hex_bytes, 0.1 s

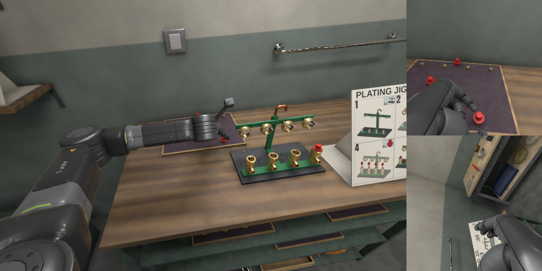R 411 -23 74, 16 -10 98, 90 43 -10, 96, tips 15 -12 123, 21 106 124, 4 106 125, -13 107 122, -28 104 102. L 54 417 538, 56 78 29, 47 0 -89, 19, tips 15 -23 124, 15 -71 125, 7 -43 74, -10 -40 66, -21 -39 60. Base. Head 33 32. Camera 1316, -4 61 79, 100 6 0

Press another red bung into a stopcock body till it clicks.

8008008008008008000008008008008008008008008008008008008008008008007F07E1829800800800CD0800800800800800800800800800800800800800800800800800800800800
